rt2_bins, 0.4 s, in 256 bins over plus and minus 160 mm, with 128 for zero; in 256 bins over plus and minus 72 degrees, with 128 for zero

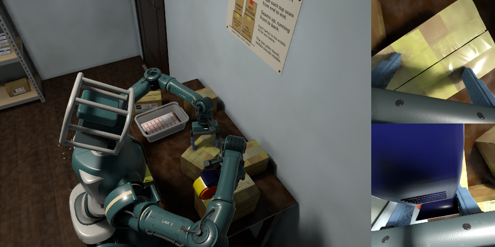R 402 -251 1000, 0 0 -100, 0 100 0, 58. L 443 6 895, -10 -29 -95, -94 34 0, 99. Base. Camera 43 -683 1895, 28 63 -73, 91 -42 -2

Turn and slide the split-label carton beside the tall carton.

0 128 128 128 128 128 128 144 110 81 128 128 128 95 24 128 128 128
